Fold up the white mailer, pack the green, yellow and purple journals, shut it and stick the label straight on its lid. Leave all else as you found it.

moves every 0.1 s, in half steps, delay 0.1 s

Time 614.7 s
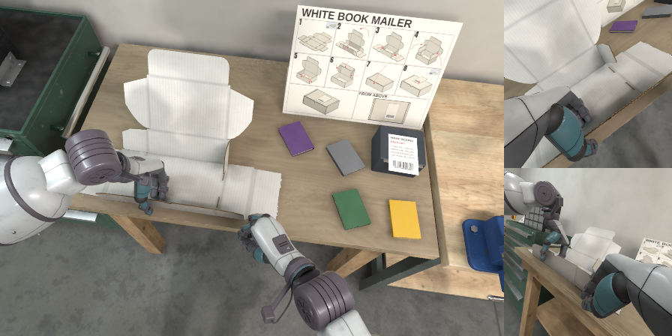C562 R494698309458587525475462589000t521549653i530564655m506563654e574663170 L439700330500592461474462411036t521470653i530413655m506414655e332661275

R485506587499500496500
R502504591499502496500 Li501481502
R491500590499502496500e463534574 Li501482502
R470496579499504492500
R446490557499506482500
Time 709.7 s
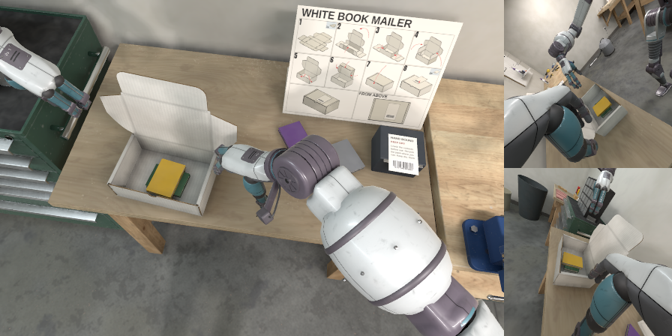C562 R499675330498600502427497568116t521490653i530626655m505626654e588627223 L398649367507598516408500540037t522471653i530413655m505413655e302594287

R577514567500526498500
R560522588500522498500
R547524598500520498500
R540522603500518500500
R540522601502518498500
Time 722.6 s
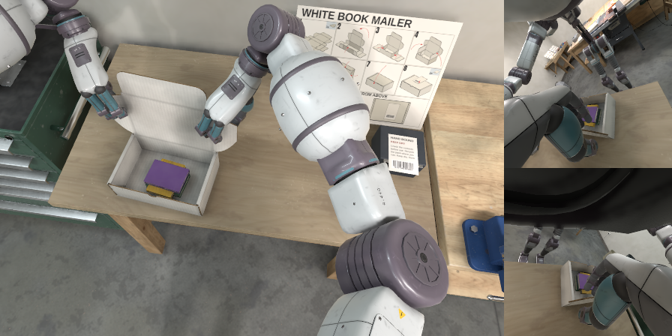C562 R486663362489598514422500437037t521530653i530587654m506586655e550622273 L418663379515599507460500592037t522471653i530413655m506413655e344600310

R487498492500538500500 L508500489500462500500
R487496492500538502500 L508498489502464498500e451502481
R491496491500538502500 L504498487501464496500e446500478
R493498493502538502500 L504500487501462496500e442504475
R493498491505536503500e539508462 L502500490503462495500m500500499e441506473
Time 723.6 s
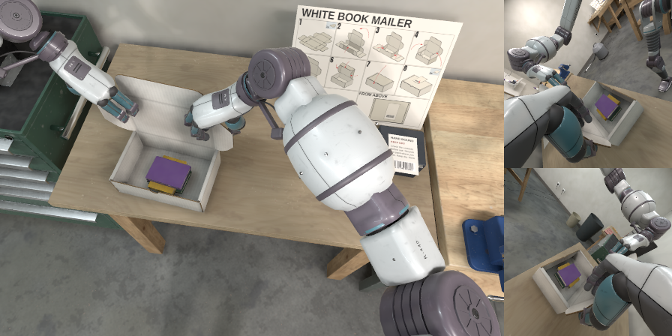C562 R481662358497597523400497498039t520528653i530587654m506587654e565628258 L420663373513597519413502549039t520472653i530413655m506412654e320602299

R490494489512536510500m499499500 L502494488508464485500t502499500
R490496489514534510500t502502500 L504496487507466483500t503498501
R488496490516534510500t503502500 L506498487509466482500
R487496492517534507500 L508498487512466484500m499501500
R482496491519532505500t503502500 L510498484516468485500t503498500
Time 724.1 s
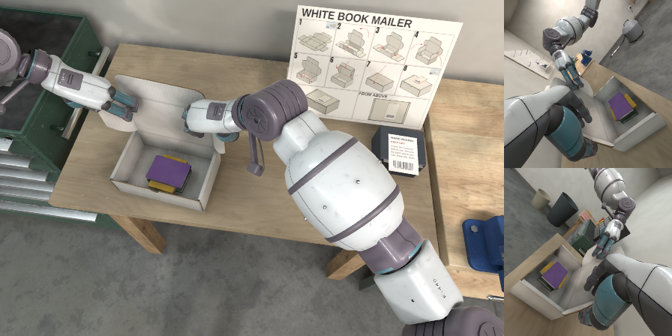C562 R478661356498594535405487529038t520528653i530587654m506586654e572632246 L422661371517594530403512519038t520471654i530413655m506414654e306603289

R480498491521530503500 L511498482518470487500t503498499m499500500e461486470
R476498489522526501500 L515500479521474489500
R474498492524524496500m500501500 L519498481523478492500t503498499m500498500
R471500494525520494500t502504499 L523500480525482492500
R467502495527514492500 L529502479525488492500e491540481
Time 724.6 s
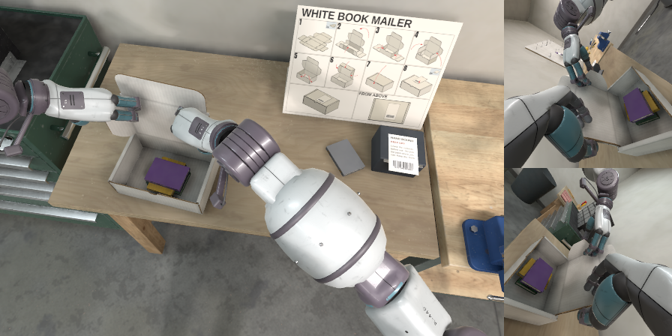C562 R472660355510584553415479549039t522527654i530587654m505587654e572642239 L426660367516584552402520497039t522473653i530413655m506414654e297601281

R467502497525510492500 L527502480525490494500e497564480
R478498499517506495500 L519500489517494495500e500550486
Rt500504500 Lt501496500
hold
hold
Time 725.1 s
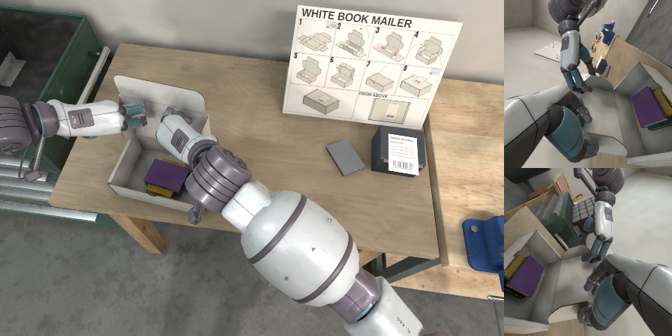C562 R468659355515576563417475550038t523528653i530587654m505587654e568648238 L430660364516577562403524495039t522472653i530413655m506413654e296610278

Rt500504499 Lt500496499
Rt500504499 Lt500496499
R500500500498500500500 L498500500498500500500t500496499
R512500502488496502500 L489500508490504503500
R525500504481492505500t500503499e528450510 L478498517481508505500
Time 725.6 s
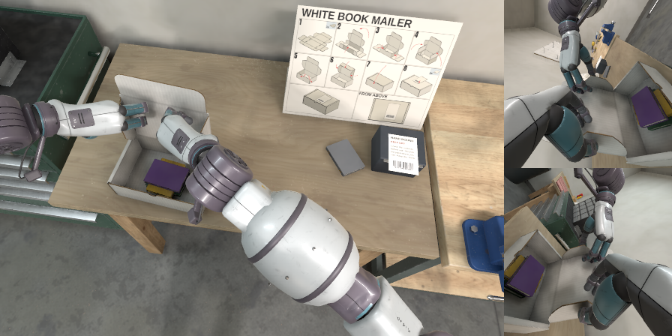C562 R469660355514578560416477550036t522530653i530587654m505587654e569647239 L429661365516578560403523496037t522470653i530413655m506413654e296608279

R531498507477488508500t500502500e530442512 L473498522475512506500e507454517
R529502508475482506500 L475500522475516508500e512492514
R526502508474478504500 L481504519475522508500t500498500e521522515
R524498509476474502500t499500500 L483498519477526510500t500499500e527524520
R522496509478470501500 L484496517479530511500t499500500e535512529
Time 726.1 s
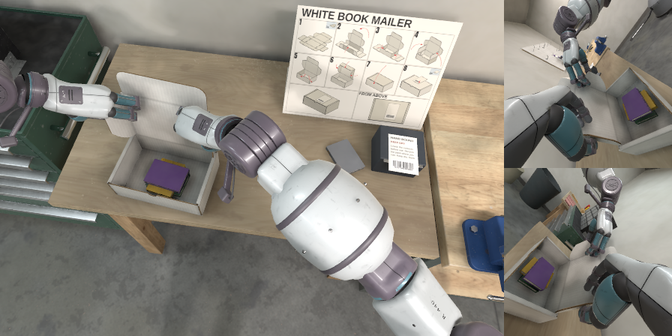C562 R476660356503590544410483539035t521531653i530587654m505587654e575633242 L423661369518590540402516508035t522468653i530413655m506413654e300605283

R522494509477468497500t500499500 L486494516482532513500t499501500e540502534
R521488507479466495500t500498500 L488488514486534514500t499502500e544494538
R521468495485470494500 L479470505488530514500e531482528
R527452480487476496500 L467452495490522512500t500502500e512474514
R529448477482490503500 L463446494485508506500e503474508
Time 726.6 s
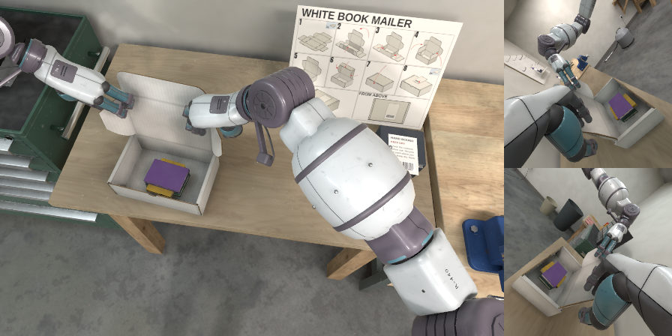C562 R482655355496596529402491515037t521530653i530587654m505587654e575624249 L418655371517596524406509533037t521470653i530413655m506413654e308603290

R528456484475506512500t501498500i500501500m500501500 L465456499474494502500t500502500i500499500m500499500e507480509
R523478494470514517500t501495500i500505500m500505500 L475478508465486499500t500505500i500495500m500495500e516490514
R524490509468516519500t500494500i500506500m500506500 L484490517463484497500t500506500i500494500m500494500e523496519
R518498513468516519500 L491498520462484500500
R516502512468516519500 L491500518464484499500
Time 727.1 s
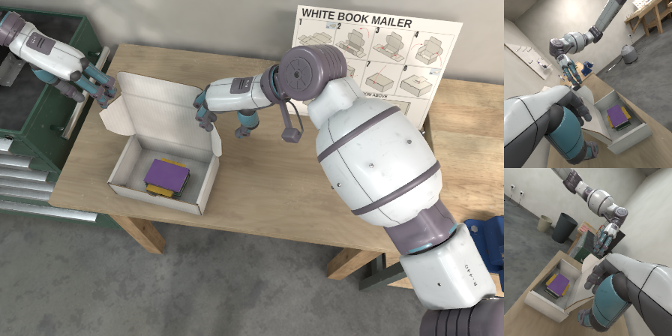C562 R487648352485598508405483527047t521525653i530592654m505592654e575622249 L412648371517599500404517521047t521475653i530408655m506408654e310600292

R516498510468516519500t500499500 L490498516465484499500
R516498510468516519500 L490500516465484497500
R516504510470514519500 L492504515463484497500
R514508512470514519500 L494506517464484499500
R514508512468516519500 L495506519465484499500e531504520
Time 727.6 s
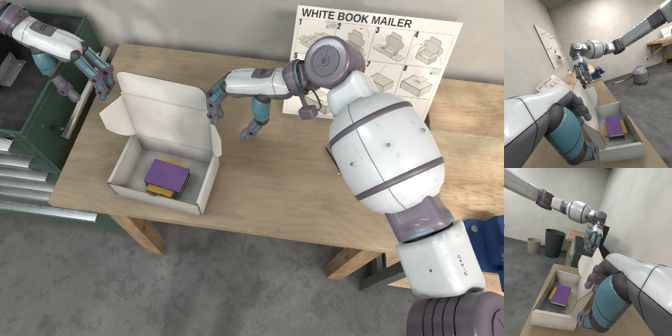C562 R490648354467593484414477546050t521523653i530593654m505593654e572625251 L409648374521593470402522500050t521477653i530407655m506407654e318602297

R516506512468516517500 L493506517465484499500e531504518
R516506510470516517500 L490506516465484499500e533508515
R514504510470516519500 L492504515465484497500e535512515
R514508510470516519500 L492508515463484498500e535514515
R514512510470516519500 L494512515464484499500
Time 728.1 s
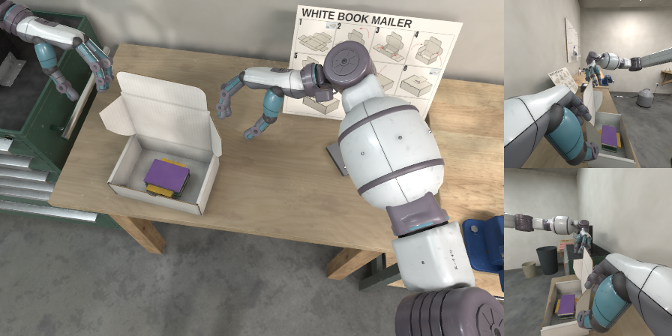C562 R493649356448578465426480564050t521523653i530593654m505593654e570627253 L408649378529578445404520479050t521477653i530407655m506407654e327605302

R514510512470516519500 L494508515465484499500e532526511
R514508510470516519500 L494506515465484497500e533532507
R513510508470516519500 L494512513465484497500e535530507
R511514508468516519500 L494516511465484499500e533534505
R508514511470518519500 L498514512465484497500
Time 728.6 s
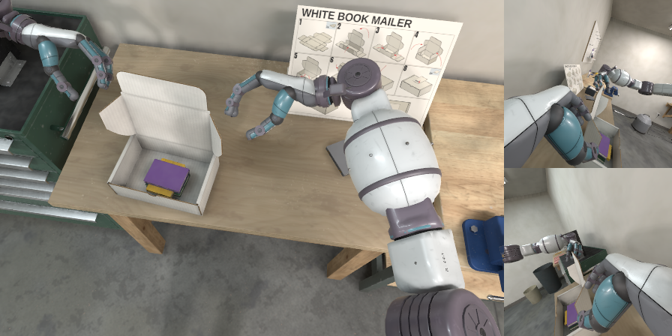C562 R497651359429553454441489580050t521523653i530593654m505593654e567633253 L406651381541554426410510457050t521477653i530407655m506407654e338613305

R506520511470518519500 L502520512465482497500
R494536515474520516500 L514536510469480499500e513544494
R479548519482522513500 L526548508478480499500e504550485
R480540513489516508500 L523540503486486498500e500536488
R491514505 L510512500e495512493
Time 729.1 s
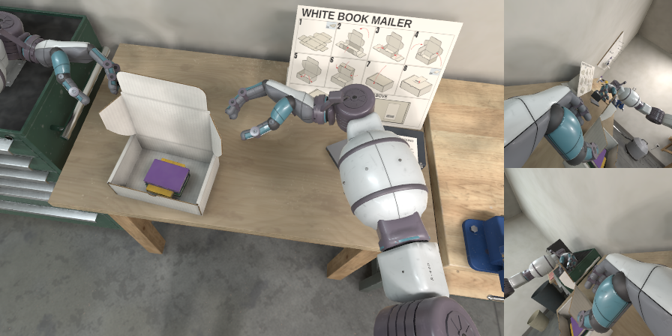C562 R494659363416535458455500589050t521523653i530593654m505593654e565639251 L410659383553535423418500443050t521477653i530407655m506407654e342622304

Le495498497
L502502498
hold
R498500502 L502500502
R477504506500496500500 L523504494500502500500
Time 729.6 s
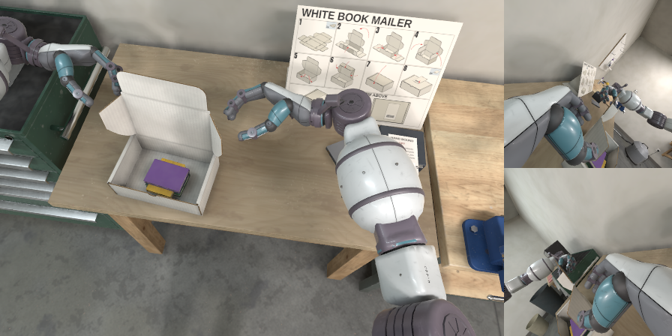C562 R493659363415534459457500590050t521523653i530593654m505593654e565640250 L411659384555534423419500442050t521477653i530407655m506407654e342623303

R445510510500492500500e470502531 L552512484500506500500
R430510509e473504524 L561512475
R438504501500502500500e490508502 L552506470500496500500
R448502492500516500500 L538502468502482500500
R457498486500530500500t500501500m500499500 L528498471502470500500t500498500i500501500m500501500
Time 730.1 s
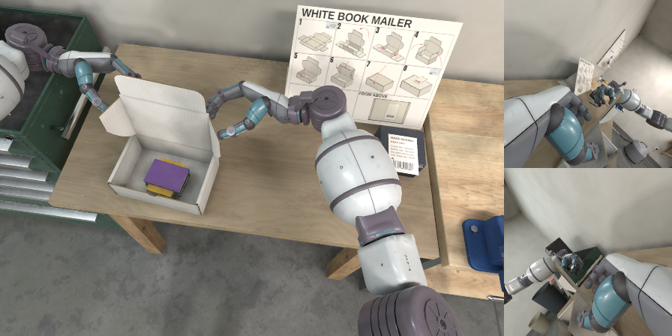C562 R478661364415534460457500590050t521522653i530593654m505593654e561642252 L425661378556534425420500440050t521478653i530407655m506407654e336628299

R466494489502534500500t500505500i500496500m500496500 L523496476500466500500t500495500i500505500m500504500
R471496494502532500500t501506500i500495500m500494500 L525498480500466500500t501493500i500506500m500506500
R478500499500534502500t502500500i500492500m500492500 L519500489500464498500t502500500i500505500m500508500e430510452
R488502500498536502500i500496500m500495500 L509502495500462498500i500505500m500505500e430504452
R497500496500538500500i500496500m500495500 L499502496500462498500i500505500m500505500
